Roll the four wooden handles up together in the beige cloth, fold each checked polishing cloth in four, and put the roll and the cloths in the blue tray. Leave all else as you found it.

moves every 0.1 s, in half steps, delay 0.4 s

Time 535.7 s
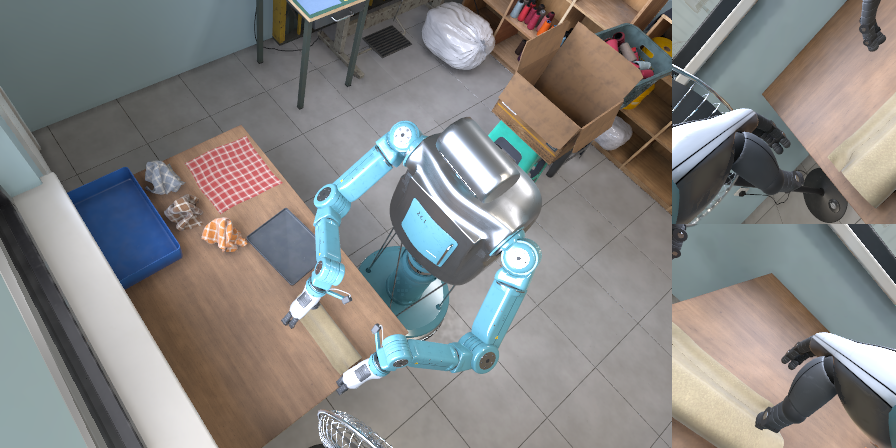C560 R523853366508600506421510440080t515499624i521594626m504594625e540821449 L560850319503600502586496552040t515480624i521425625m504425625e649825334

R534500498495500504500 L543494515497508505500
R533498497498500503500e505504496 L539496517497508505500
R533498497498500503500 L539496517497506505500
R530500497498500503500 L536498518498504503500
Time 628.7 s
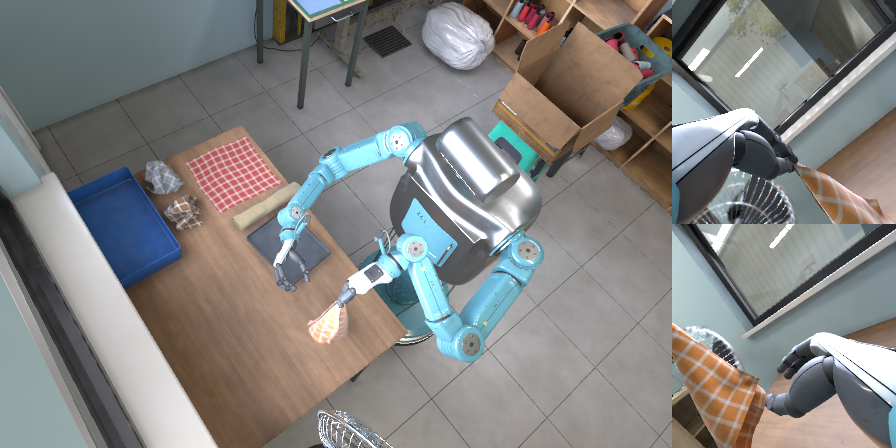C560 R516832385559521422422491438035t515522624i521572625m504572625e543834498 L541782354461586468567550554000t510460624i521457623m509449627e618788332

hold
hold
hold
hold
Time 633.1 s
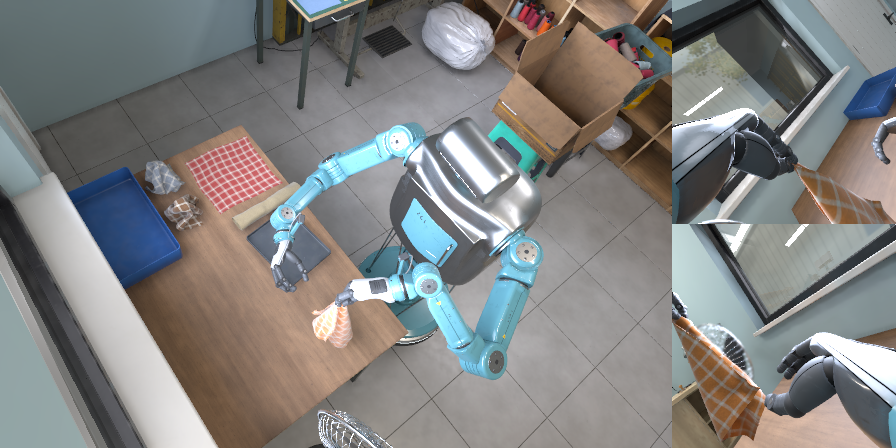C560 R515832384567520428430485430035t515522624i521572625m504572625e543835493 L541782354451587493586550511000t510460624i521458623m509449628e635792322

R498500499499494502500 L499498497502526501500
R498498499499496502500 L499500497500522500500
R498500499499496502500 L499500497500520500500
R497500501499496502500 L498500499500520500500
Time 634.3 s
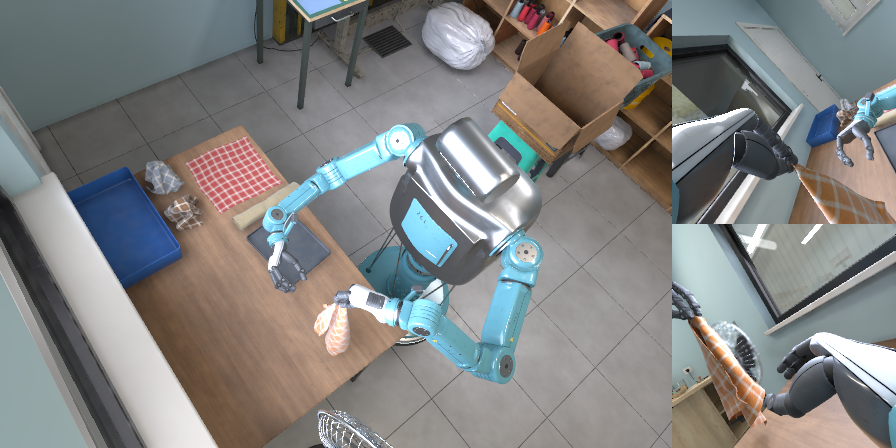C560 R514831384573520434438480425035t515522624i521572625m504572625e541834488 L540782353453587516582550470000t509460624i521458622m509448628e639793321

hold
hold
hold
hold
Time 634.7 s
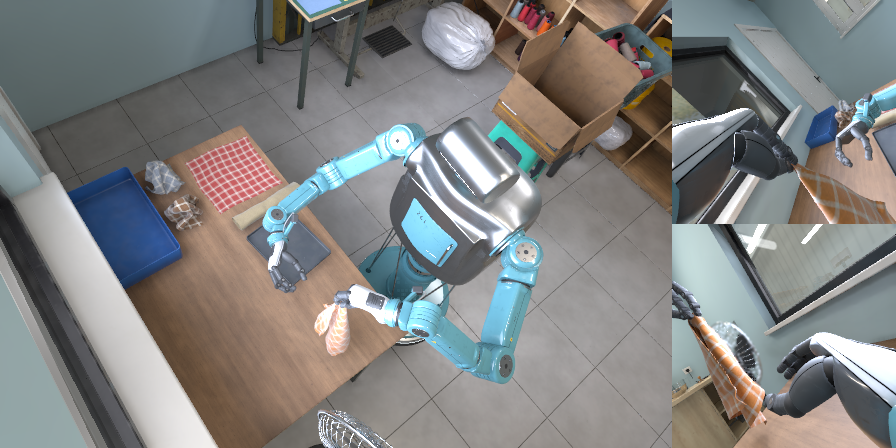C560 R514831384573520434438480425035t515522624i521572625m504572625e541834488 L541782354453587516582550470000t509460624i521458622m509448628e639793321

hold
hold
R508500495504500498500t500501500i500498500m500499500
R515500491510500495500t500502500m500500501
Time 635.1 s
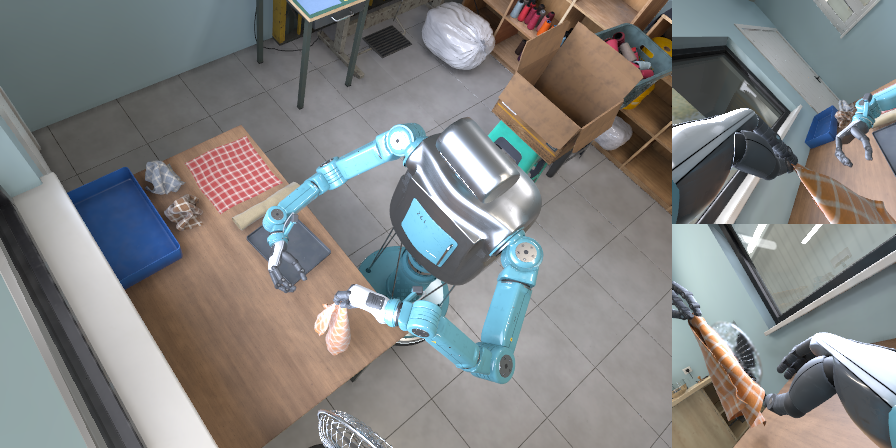C560 R514831384573520434438480425035t515522624i521572625m504572625e541834488 L541782354453587516582550471000t509460624i521458622m509448628e639793321

R517500487514500492500t500510498i500493498m500497499
R518500486515500491500t500503500i500497500m500496500
R521500485516502489500t500507499i500495499m500497499
R524500484516502489500t500498501i500501501m500499501
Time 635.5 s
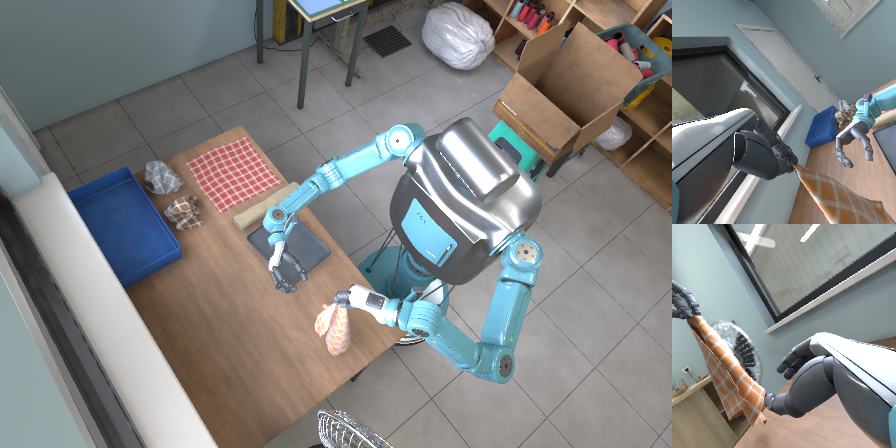C560 R516831384573521435437484424034t515522624i521571625m504572625e541834488 L541782353453587516582550471000t509460624i521458622m509448628e639793321

R526500481519502488500t500503500i500498500m500499500
R527500479520502487500t500497501i500502501e477476502
R527500479521502485500e477474500
R527500479523502486500e481480493
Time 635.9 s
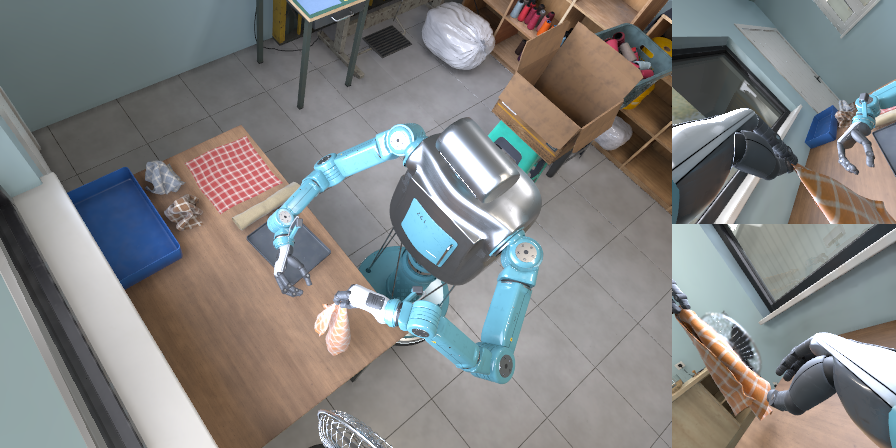C560 R520832380574523437436498423023t516529624i521566625m504569625e538832490 L541782354453587516582550471000t509460624i521458622m509448628e639793321

R528502477515502491500t500498500i500501500e490490489
R527504479
R526506481
R525508483
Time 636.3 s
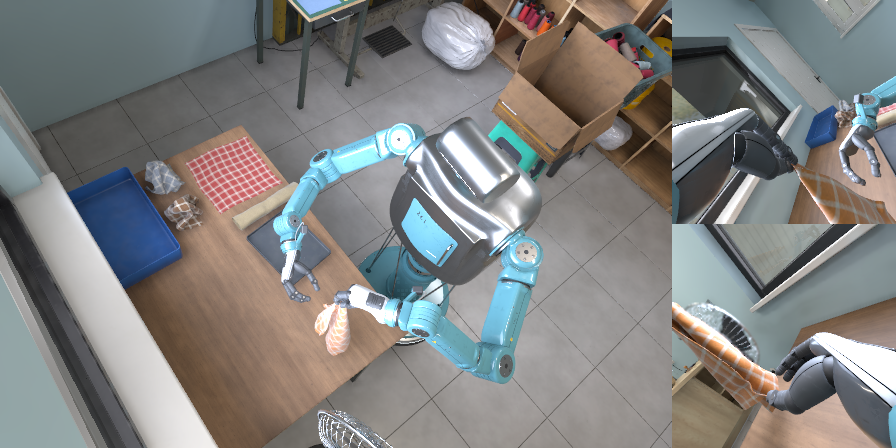C560 R526832376576525440436517425026t515526624i521568626m504568625e534827489 L541782354453587516582550471000t509460624i521458622m509448628e639793321

R522508483
R518506486
R516506486
R514506490
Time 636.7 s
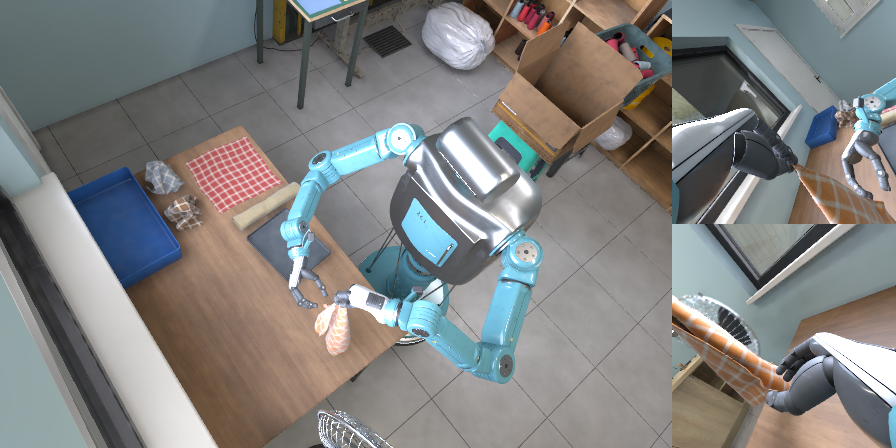C560 R532833372576525440435519426028t515525624i521568625m504568625e534828487 L541782354453587516582550471000t509460624i521458622m509448628e639793321

R509504494
hold
hold
hold
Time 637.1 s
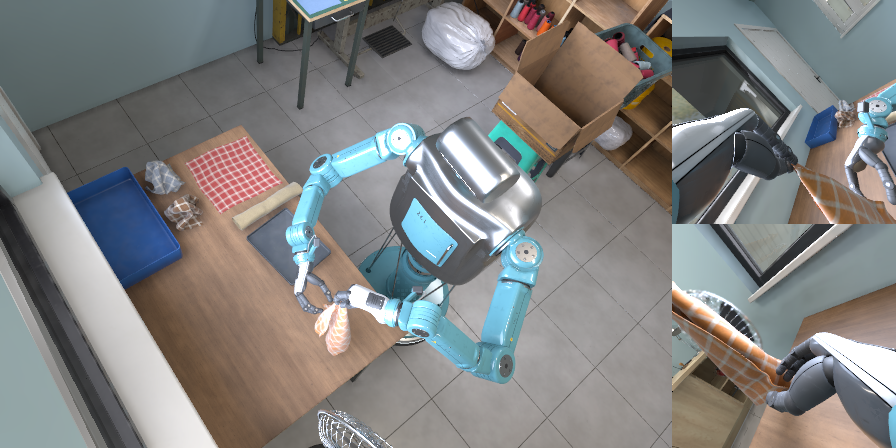C560 R535834369576525440435519426028t515525624i521568625m504568625e535829485 L541782353453587516582550471000t509460624i521458622m509448628e639793321

hold
hold
hold
hold
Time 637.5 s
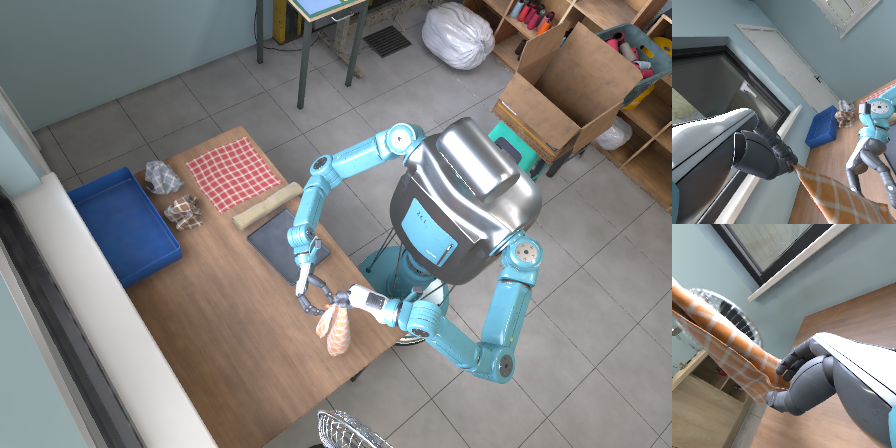C560 R536834368576525440435519426028t515525624i521568625m504568625e535829484 L541782353453587516582550471000t509460624i521458622m509448628e639793321

Rt500501500i500499500
R501502498501500498500t500505500i500495500m500496500
R502502497
R505502496t500505500i500494500m500496500
Rt500504500i500494500m500496500
R503500499t500504500i500494500m500496500
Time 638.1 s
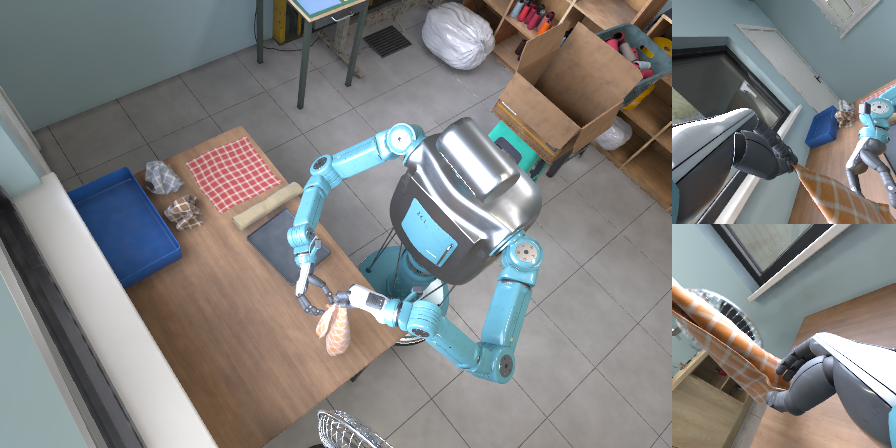C560 R536834368576525440435519426027t515526624i521568625m504568625e535829484 L541782353453587516582550471000t509460624i521458622m509448628e639793321

Rt500504500i500494500m500496500
R501500498502500501500t500504500i500494500m500496500
Rt500504500i500494500m500496500
R500500500t500504500i500493499m500496500
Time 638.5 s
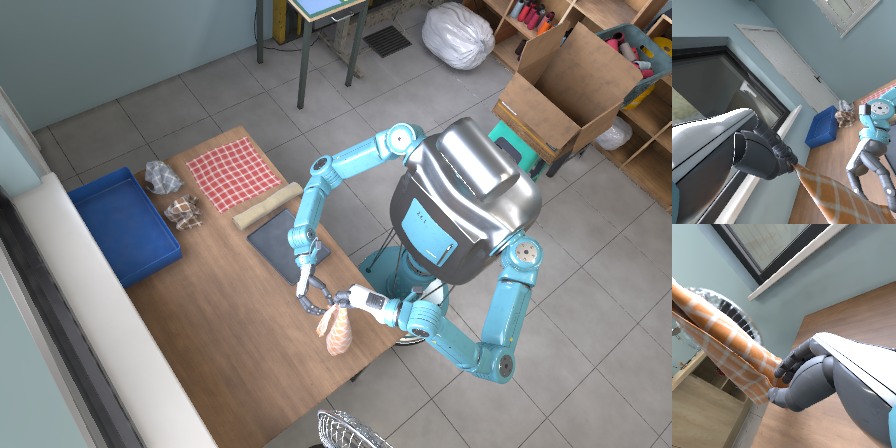C560 R536835368576525440436520426014t515532624i521560626m504562625e536829484 L541782353453587516582550471000t509460624i521458622m509448628e639793321

Rt499505500i500493499m500496500
Rt499505500m500496500
Rt500506499m500495500
Rt500507499i500498499m500495500
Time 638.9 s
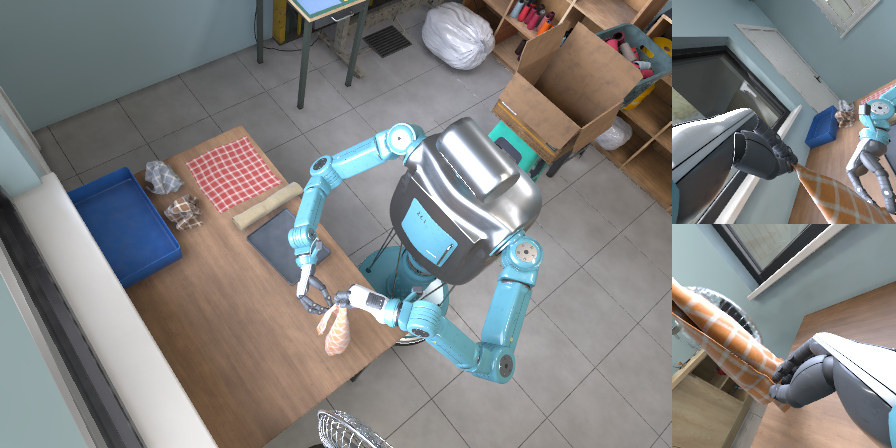C560 R537835367576526440435520426004t516536624i521553626m504557625e535829484 L541782353453587516582550471000t509460624i521458622m509448628e639793321

Rt501503499m500495500
Rm500495500
Rt502513496i499492497m500497498
Rt503524491i498487494m500495496
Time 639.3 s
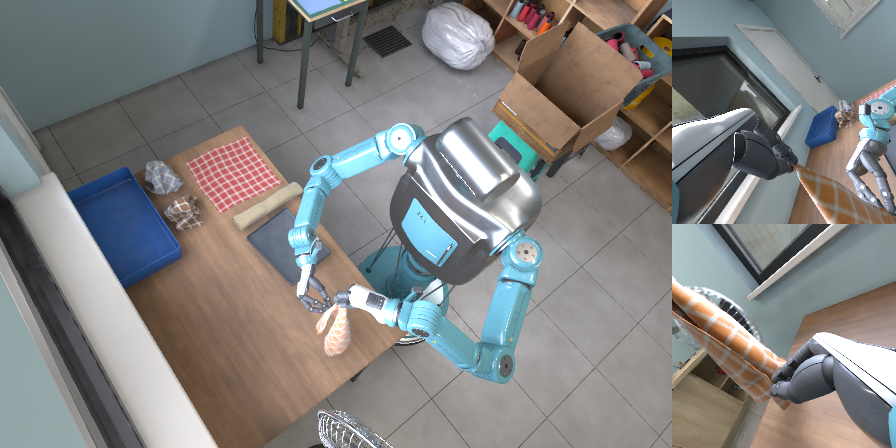C560 R537835368576526440435520426000t514538625i521549625m504552625e535829484 L541782353453587516582550471000t509460624i521458622m509448628e639793321

Rt504531487i497482491m501493495
hold
hold
hold
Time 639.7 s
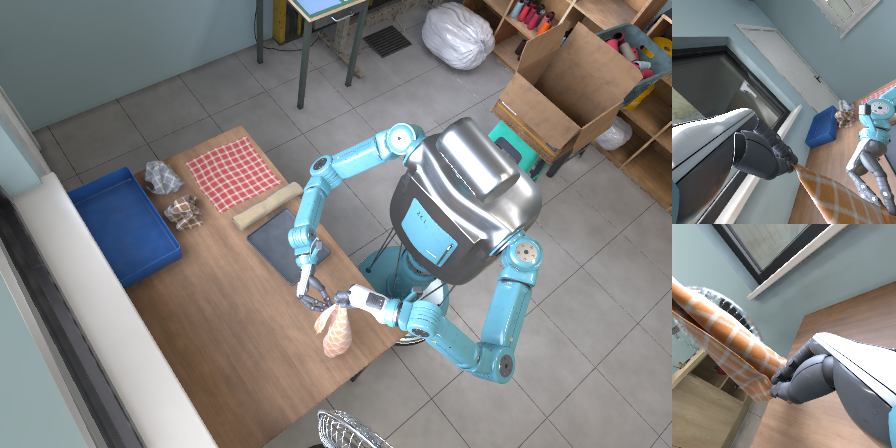C560 R537835368576526440435520426000t514538625i522547625m504549625e535829484 L541782353453587516582550471000t509460624i521458622m509448628e639793321

hold
R499494506501500506500 L507504497500494500500
R496488514503502514500 L513508494503488499500
R494484517505502519500 L516508493503486499500
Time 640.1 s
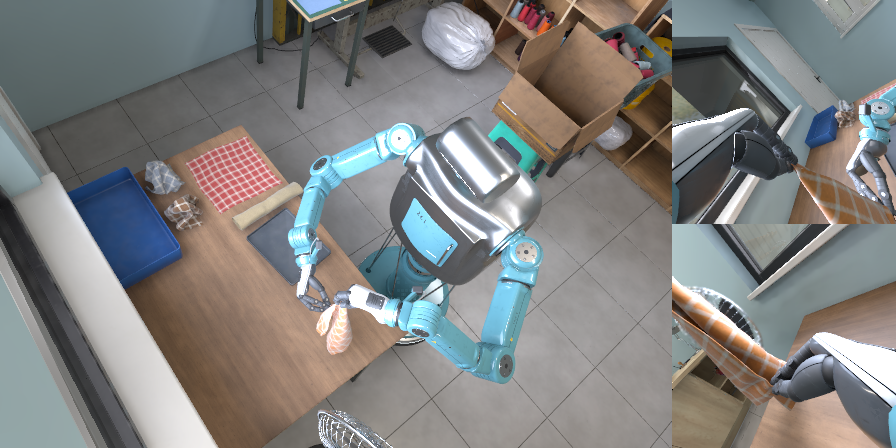C560 R537835368576526440435520426000t513541625i521546624m506550625e535829484 L541782353453587516582550471000t509460624i521458622m509448628e639793321

R494482517506502520500 L517508492501486498500e524498491
R494482517506502520500 L517512492501486498500
R494482517506502520500 L517512492501484498500
R493480519507502523500 L519514493501482498500
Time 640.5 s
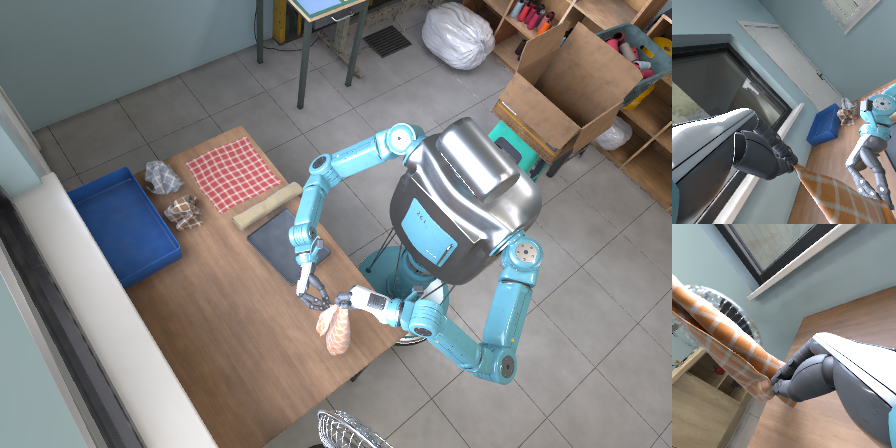C560 R536833369574531440434517427000t513541625i521546624m506550625e534827486 L542783353452587515583550476000t509460624i521458622m509448628e642794320

R495478520506502525500 L520514491501482498500
R496476521506502528500 L521516492503480499500
R497476520508502529500 L521518492503478499500
R497476520507502530500 L521518492501478498500
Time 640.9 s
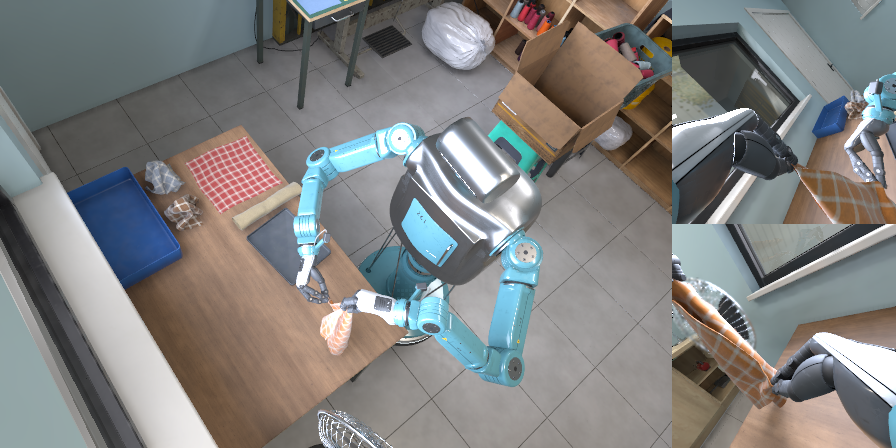C560 R534830373567545441430510429000t513541625i521546624m506550625e531823490 L546785351452587510586549486000t509460624i521458622m509448628e647794319

R499476521509502531500 L523520493502476497500
R500474519511502532500 L523522498502476497500
R504474517509504534500 L522522499501476498500
R504476517511508532500 L521522497503476499500
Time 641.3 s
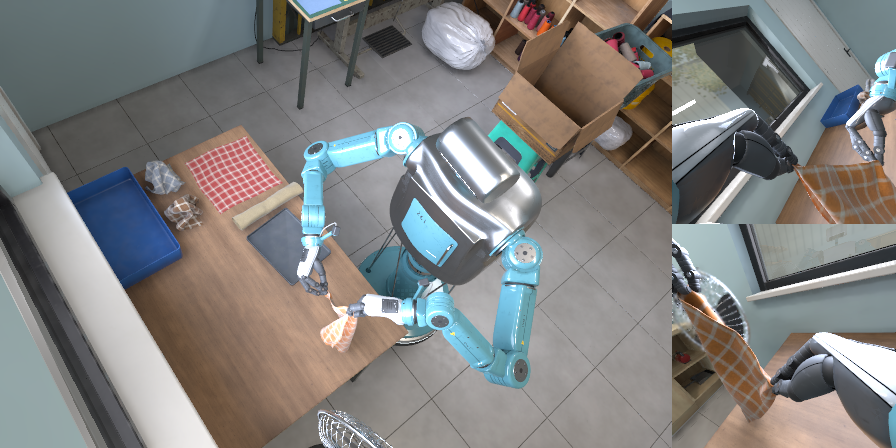C560 R533826378554561443428499431000t513541625i521546624m506550625e528819493 L550789349451587504587549500000t509459624i521458622m509448628e651797318

R505476515512510531500 L522522499504476498500
R506476513513512529500 L521522501502476497500
R506476513513512529500 L521522501501478498500
R506478513514512527500 L518524502501478498500
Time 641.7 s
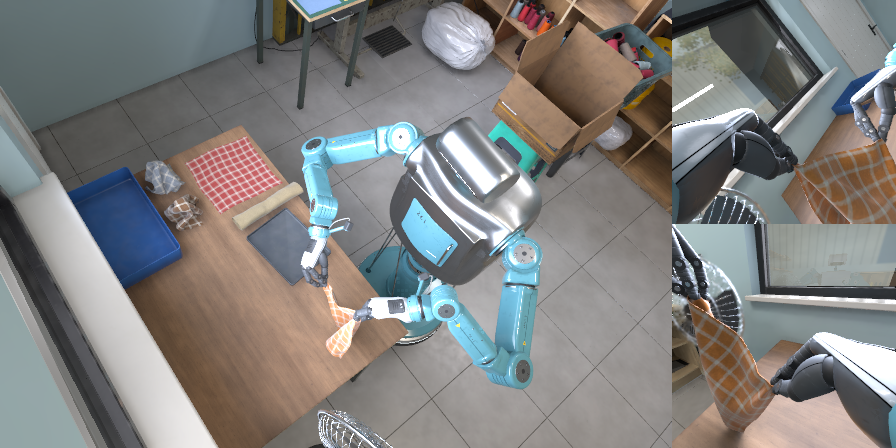C560 R532821382536576446428486432000t513541624i521546624m506550625e526815492 L555794348453588496587547516000t509459624i521458623m509448628e654799319

R507480511512510526500 L518524502502478497500
R506480509510510525500e489480468 L515522502502480497500
R506482509511510523500e491478466 L514520504501482498500
R507484507510510522500 L514518504501484498500
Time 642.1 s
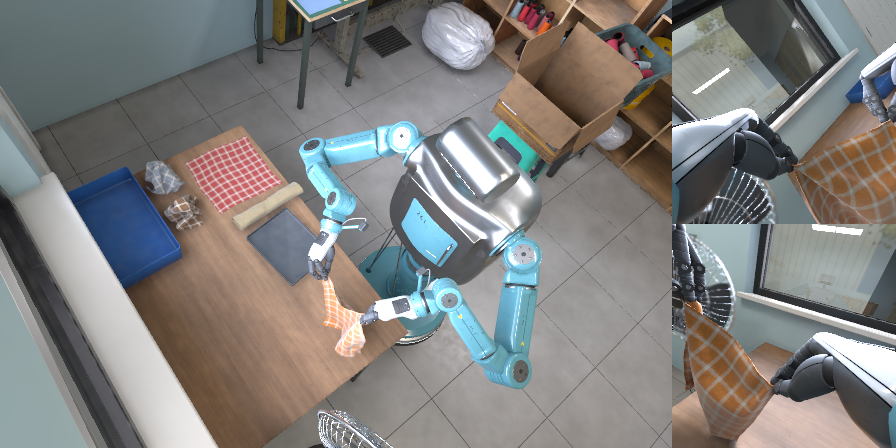C560 R533816385513586451426476437000t513542624i521547624m506550625e524812487 L560799347455589490583546532000t509459624i521458623m509448628e653802320

R507486507509508520500 L514518504501484498500
R506488506508508517500 L512518503501486498500
R505488503508508517500 L510516504501486498500
R508490503508506517500m499491495 L509516505503486499500
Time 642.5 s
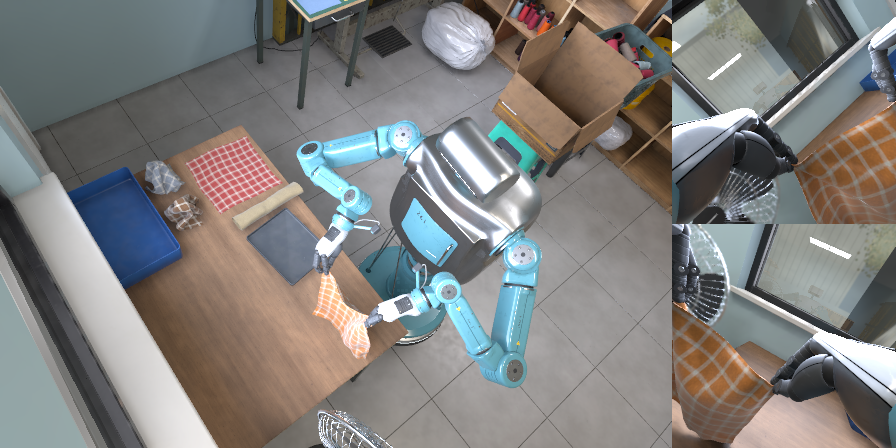C560 R533812388493590458426467441000t513542624i521547624m506550626e522809480 L563803348458589485578544544000t510459624i521458623m509448628e651804321

R507490504507506516500 L509514505503488499500
R503494502504504509500
L502502501
R500500500
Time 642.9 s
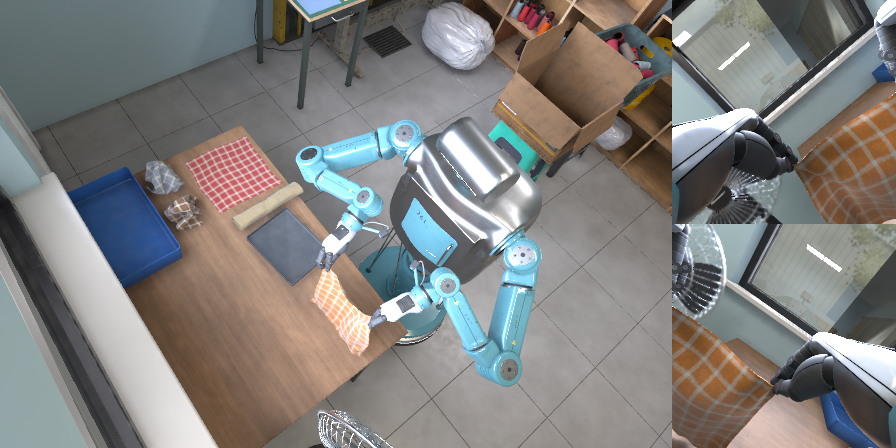C560 R534809389477591465428460443000t513542624i521546624m505550626e522806473 L566807348460590482572543554000t510459624i521458623m509448628e649807323

hold
hold
hold
hold
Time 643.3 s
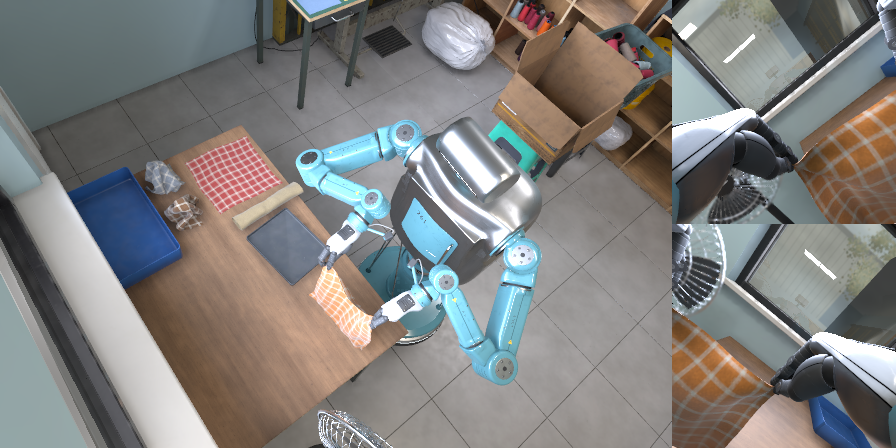C560 R534808389473590466429458444000t512542624i521546624m504550625e522805471 L567808349461590481571543556000t510459624i521458623m509448628e648808323

hold
hold
hold
hold
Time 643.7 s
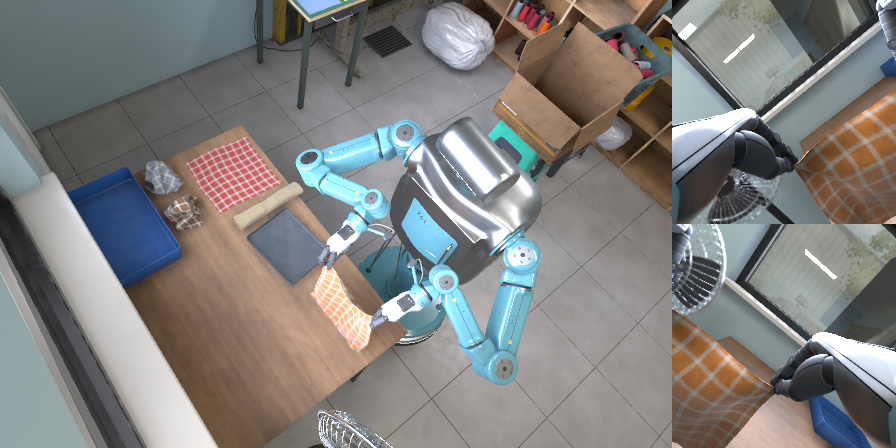C560 R535808390473590466429458444000t512542624i521546624m504550625e522805471 L567808349461590481571542556000t510459624i521458623m509448628e648808323

hold
hold
hold
hold
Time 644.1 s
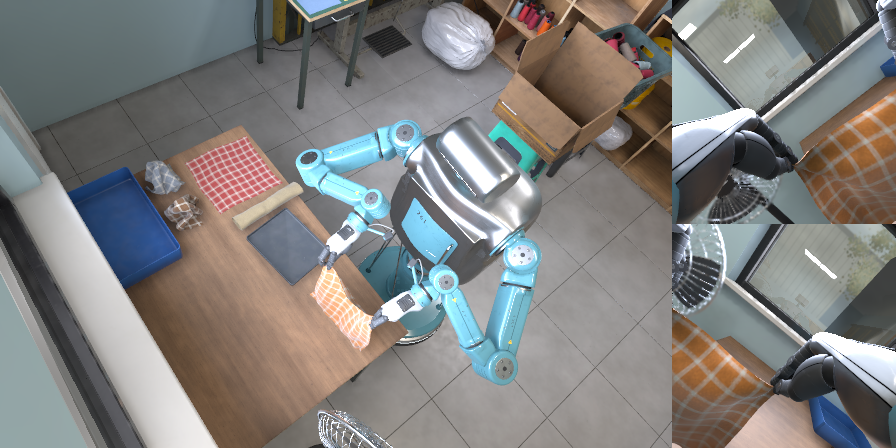C560 R535808390473590466429458444000t512542624i521546624m504550625e522805471 L567808349461590481571542556000t510459624i521458623m509448628e648808323

hold
hold
hold
hold
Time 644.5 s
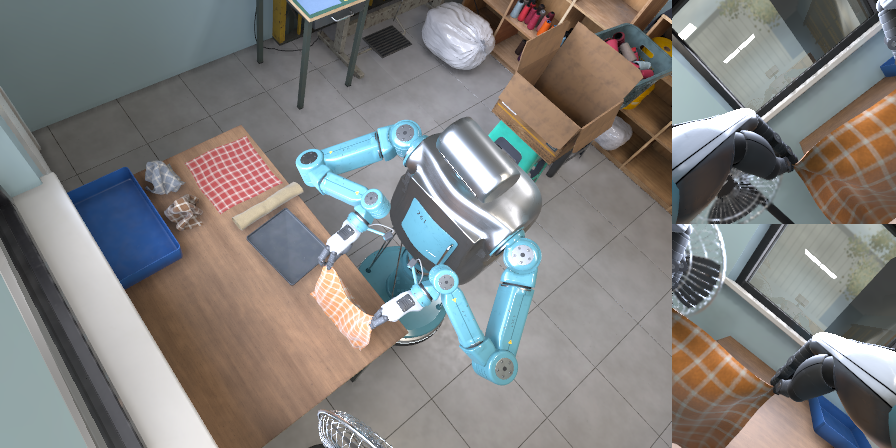C560 R535808390473590466429458444000t512542624i521546624m504550625e522805471 L567808349461590481571542556000t510459624i521458623m509448628e648808323

hold
hold
hold
hold
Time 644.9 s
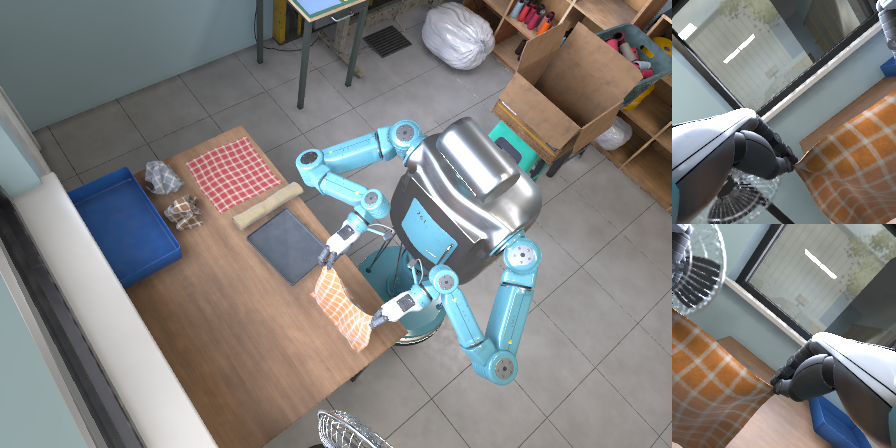C560 R535808390473590466429458444000t512542624i521546624m504550625e522805471 L567808349461590481571542556000t510459624i521458623m509448628e648808323

hold
hold
hold
R491504495503500499500 L493506493501498498500e499494497
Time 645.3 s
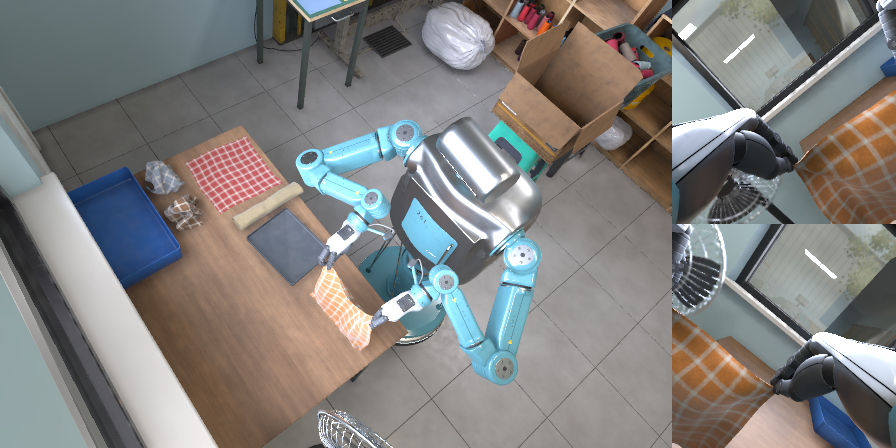C560 R535808390473590466429458444000t512542624i521546624m504550625e522805471 L567808349461590481571542556000t510459624i521458623m509448628e648808323

R483510489504500498500 L488510485502498497500
R479512489502500497500 L483512482503500495500
R479512489502500497500 L483512482
R480514487504500498500 L482514484502500497500
R481516486505500496500 L481516481503500495500
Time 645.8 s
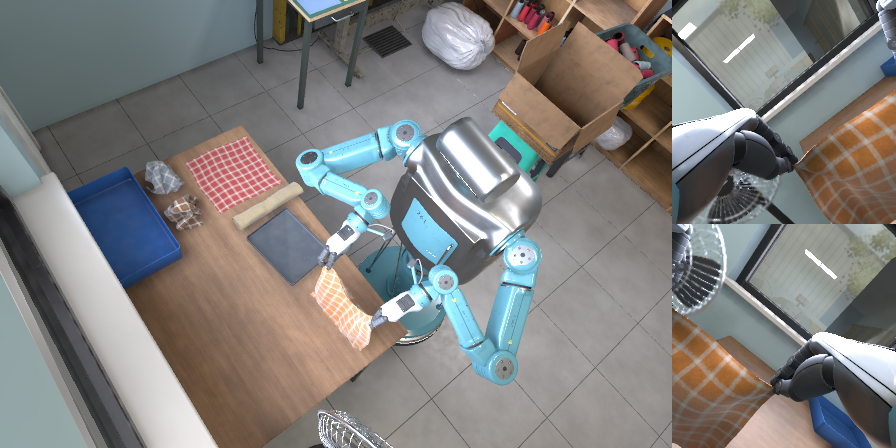C560 R533809389473591468429459443000t512542624i521546624m504550625e522805471 L566809348462591481571542557000t510459624i521458623m509448628e648807323

R480520483503500495500 L480520483503500495500
R478522482503500495500 L477522484503500495500
R478524482503500495500 L477524484504500493500
R477526481504500493500e498500499 L478526482506500494500
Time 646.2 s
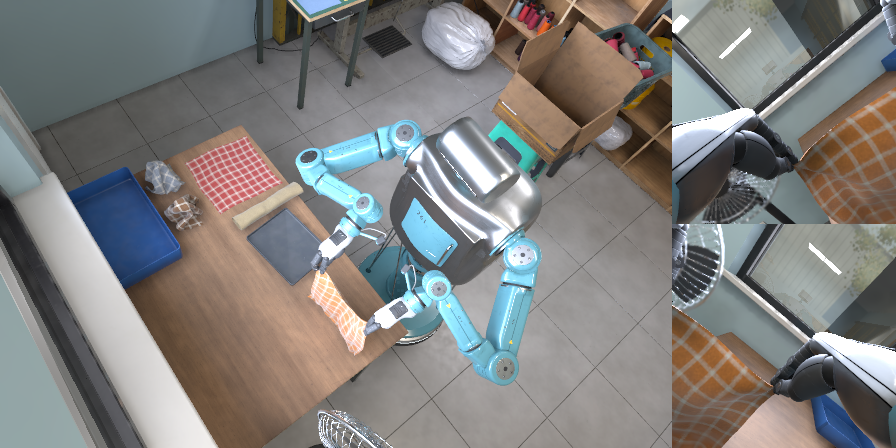C560 R528812386476593470428463442000t512542624i521546624m504550625e522806472 L562813344466592483573537558000t510459624i521458623m509448628e648807323

R477530481504500493500e499500497 L478530479506500494500
R474530481506500494500 L475530480504500493500
R472532480506500494500 L473530479504500493500
R472532478504500493500 L473532479505500496500
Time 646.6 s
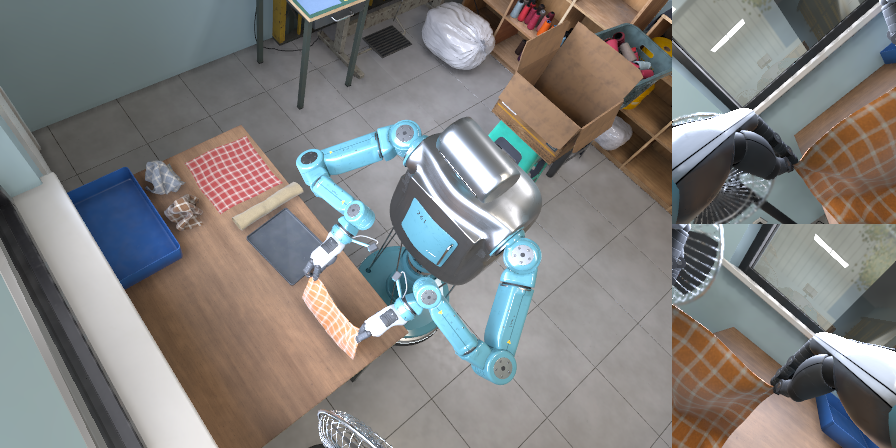C560 R524817382480594473426467441000t512542624i521546624m504550625e522807472 L558817341469594486574533559000t510459624i521458623m509448628e647809324

R472532478503500495500 L472534478505500496500
R472534478503500495500 L472534478503500495500
R473534479503500495500 L472532478503500495500e485498505
R473532479503500495500 L472532478505498496500
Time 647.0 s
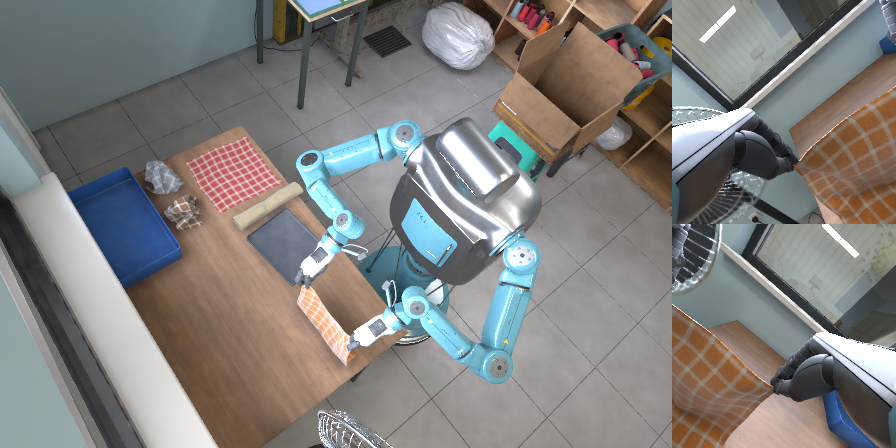C560 R519824378484596477425473440000t512542624i521546624m504550625e522808470 L552824336474596490576527560000t510459624i521458623m509448628e645810325

R472530478505500496500 L473530476505498496500
R472528478503500495500 L473528479504500493500
R472524478503500495500 L473524479
R473520479 L473522479502500497500
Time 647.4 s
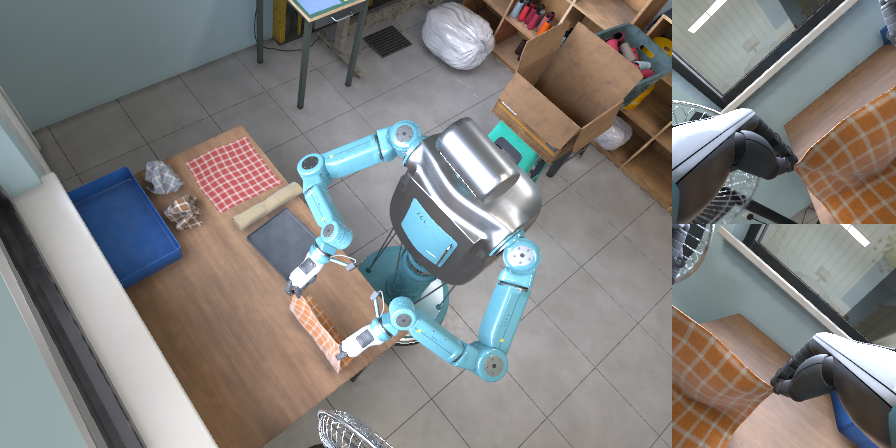C560 R513831374488597480424478439000t512542624i521546624m504550625e524809468 L546831331478597493576522561000t510459624i521458623m509448628e642810326

R476518478501500498500 L475520480
R477518481501502498500 L477516481503500499500
R477516484501500498500 L477514481
R477512484501500498500 L478512482501500498500
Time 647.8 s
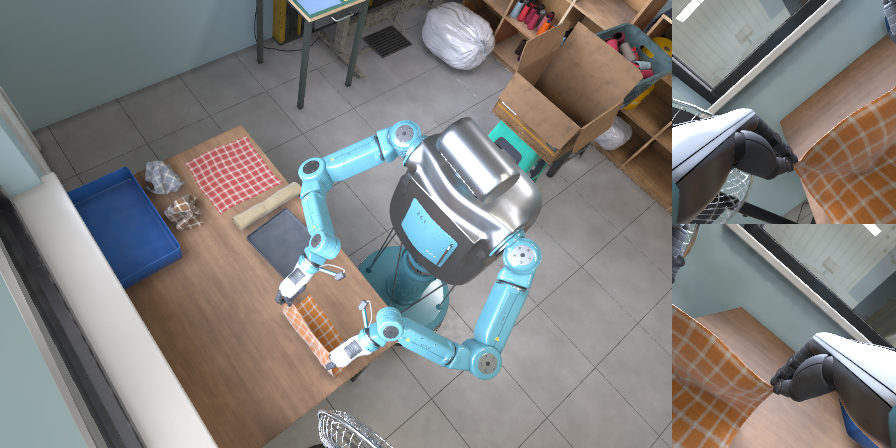C560 R507837369492598483423483438000t512543624i521546624m504550625e525809464 L540837327482598495577517561000t510459624i521458623m509448628e638811328

R478510482 L479512485
R480510483e502490482 L480512483
R481510486500500500500 L482510484
R482508487501500498500 L482508487501500498500
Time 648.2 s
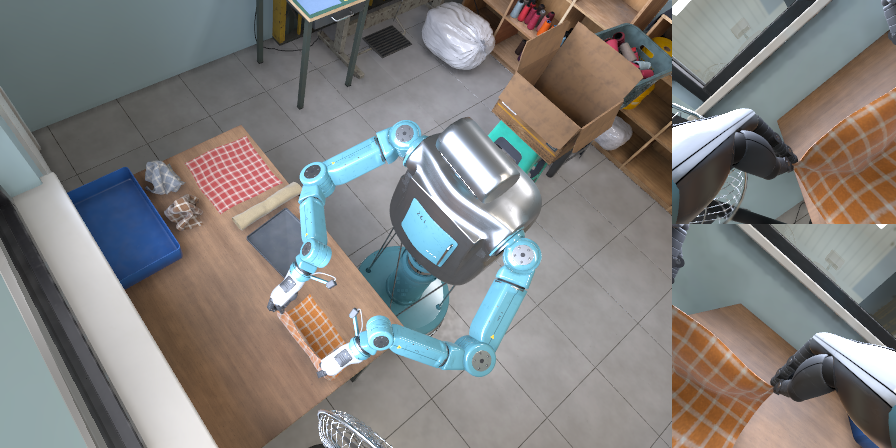C560 R502841365494598484423485438000t512543624i521546624m504550625e526809460 L535841323483599497577515562000t510459624i521458623m509448628e634810330

R491506492
L497502498
R500500500 L501500498
hold
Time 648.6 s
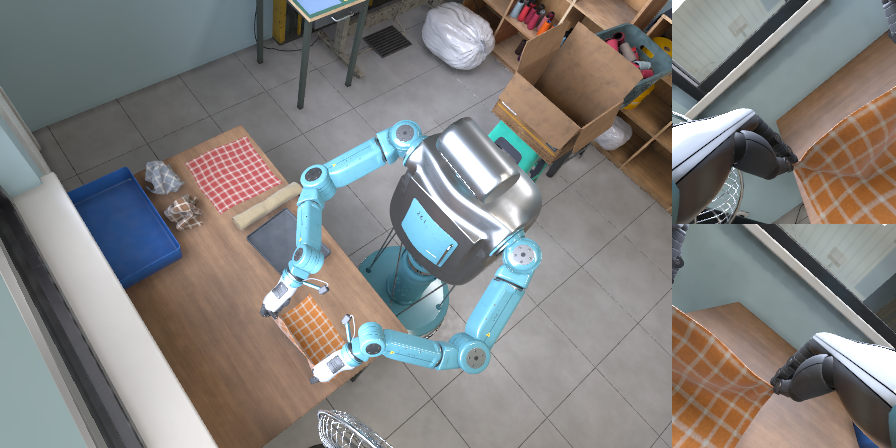C560 R498843361494599484423486438000t512543624i521546624m504550625e527807456 L531843319484599497577514562000t510459624i521458623m509448628e630809331

hold
hold
hold
hold
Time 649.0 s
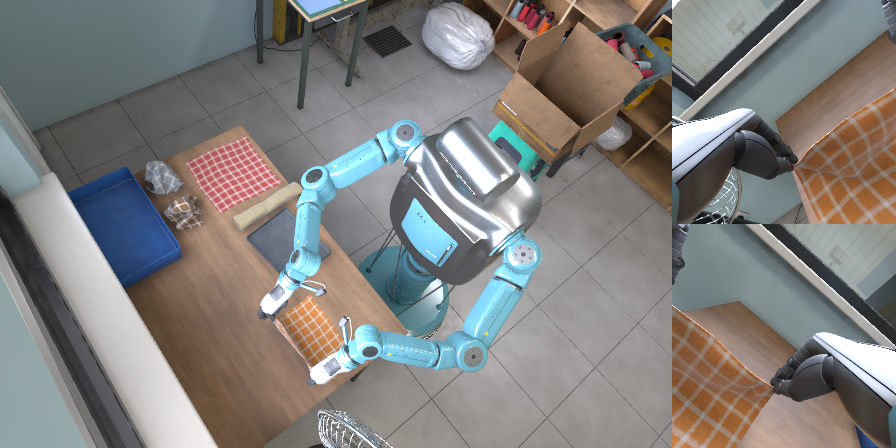C560 R497843361495599485422486438000t512543624i521546624m504550625e527807456 L530843319485599498578513562000t510459624i521458623m509448628e630809332

hold
R506502506499500502500 L504502505498500503500
R513504513498502503500 L510504511497502505500
R516508517497502505500 L513506513497502505500
R514508518497502505500 L513508513497502505500
R516510517497502505500 L515510514497502505500
R519510519496504507500 L517510515497502505500e525510494
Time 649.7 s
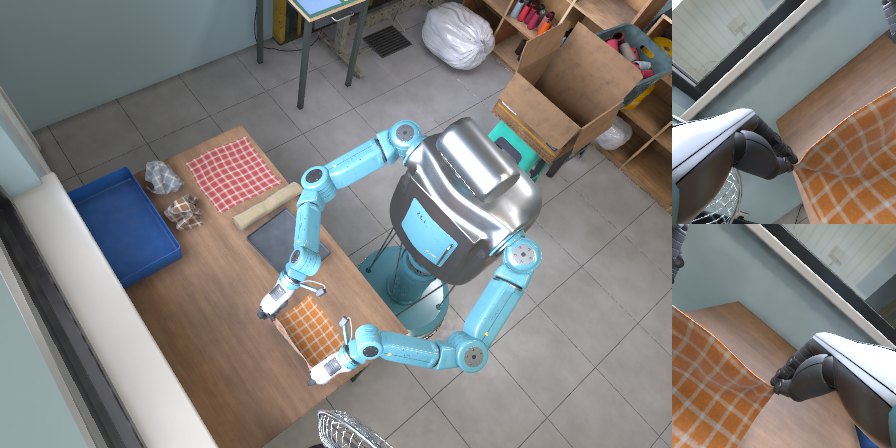C560 R498844361494599484423485438000t512543624i521546624m504550625e527808458 L531844319483599497577515561000t510459624i521458623m509448628e631811331

R521510520496504507500 L520510517496502507500e528510494
R522512521496502507500 L522512518495502509500
R525514520493500507500 L525514520495502509500
R528516522492500509500 L527514521492502509500
